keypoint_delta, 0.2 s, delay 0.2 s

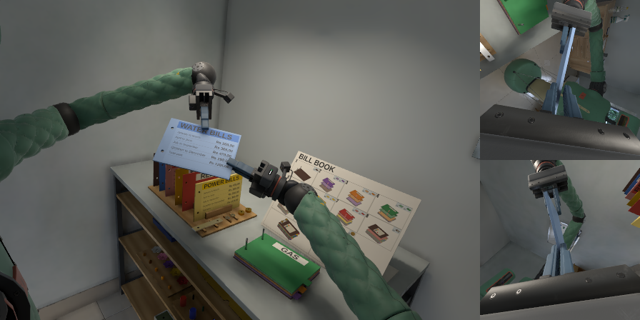R 9 306 754, -91 -27 31, -3 79 62, 4. L -77 237 837, 16 61 -77, 3 -79 -62, 14. Base. Camera 605, 4 36 93, 99 -10 0

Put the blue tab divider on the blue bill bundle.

R500500500500503503501496497 L499496506500494495500503502 B500500500
